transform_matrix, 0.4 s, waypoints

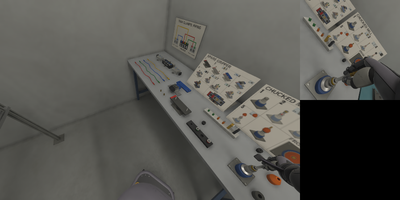R 433 -335 160, 4 -2 -100, 90 -44 4, 3, tips 13 30 105, 20 45 105, 6 48 106, -9 34 53. Base. Camera 117 40 657, 56 35 -75, 53 -85 0
matrix: 0.436 0.899 0.037 0.433 0.900 -0.436 -0.019 -0.335 -0.001 0.042 -0.999 0.160; gripper: 0.003; thumb: 0.013 0.030 0.105; index: 0.020 0.045 0.105; middle: 0.006 0.048 0.106; ring: -0.009 0.034 0.053
base: 0.000 0.000 0.000

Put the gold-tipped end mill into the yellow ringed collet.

matrix: 0.442 0.895 0.053 0.432 0.897 -0.441 -0.030 -0.335 -0.003 0.061 -0.998 0.158; gripper: 0.000; thumb: 0.013 0.033 0.104; middle: 0.005 0.045 0.105
